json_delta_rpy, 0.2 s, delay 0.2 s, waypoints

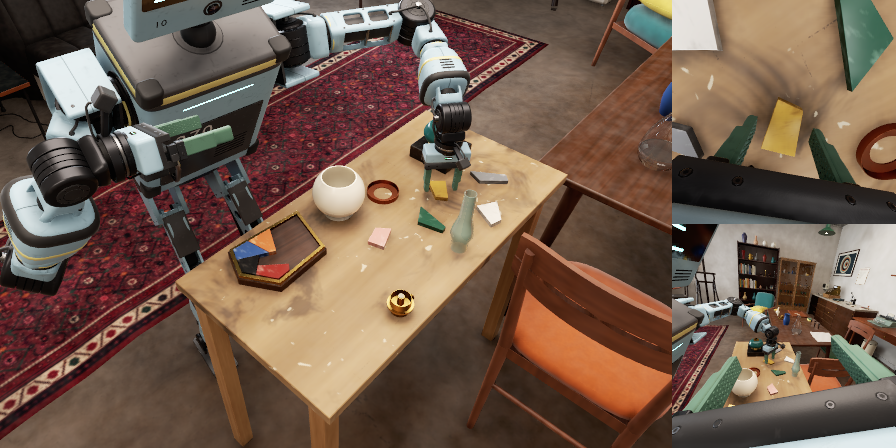R 470 -167 1259, 4 100 -7, 94 -2 34, 110. L 444 450 806, 0 -1 -100, -57 -82 0, 64. Base. Camera 1126 -442 1725, -56 45 -70, 62 78 0

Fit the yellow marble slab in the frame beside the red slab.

{"right": {"position": {"x": -0.4, "y": -0.1, "z": 0.4}, "rotation": {"roll": -0.1, "pitch": 0.0, "yaw": -0.1}}, "left": {"position": {"x": 0.0, "y": -0.2, "z": -7.5}, "rotation": {"roll": -0.2, "pitch": -0.7, "yaw": 0.0}, "grip": 0.59}, "base": {"forward": -0.9, "left": 0.4, "turn_left": 0.0}}
